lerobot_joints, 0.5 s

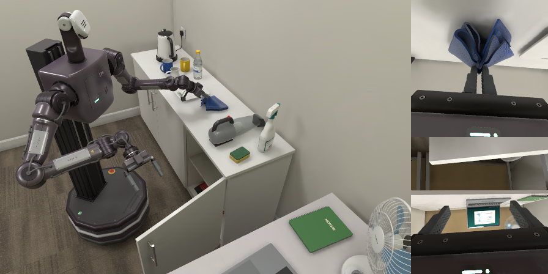R joints 13 60 -37 131 10 -86 72, 508 -290 876, 71 -41 -57, 50 87 0, 110. L joints -9 33 13 111 2 -70 46, 516 512 823, 54 54 -64, -71 70 0, 8. Torso joints 626. Camera 952 -1010 1802, -21 74 -64, 96 29 2
{"right_j1.pos": 13.2, "right_j2.pos": 59.5, "right_j3.pos": -37.3, "right_j4.pos": 130.8, "right_j5.pos": 10.2, "right_j6.pos": -86.4, "right_j7.pos": 72.2, "right_grip.pos": 100, "left_j1.pos": -8.8, "left_j2.pos": 33.0, "left_j3.pos": 12.9, "left_j4.pos": 110.9, "left_j5.pos": 1.8, "left_j6.pos": -70.3, "left_j7.pos": 45.9, "left_grip.pos": 7, "t1.pos": 625.7}

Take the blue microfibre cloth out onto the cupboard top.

{"right_j1.pos": 13.2, "right_j2.pos": 59.5, "right_j3.pos": -37.3, "right_j4.pos": 130.7, "right_j5.pos": 10.2, "right_j6.pos": -86.4, "right_j7.pos": 72.2, "right_grip.pos": 100, "left_j1.pos": -19.2, "left_j2.pos": 34.2, "left_j3.pos": 7.3, "left_j4.pos": 115.8, "left_j5.pos": 9.3, "left_j6.pos": -69.2, "left_j7.pos": 49.3, "left_grip.pos": 6, "t1.pos": 625.8}
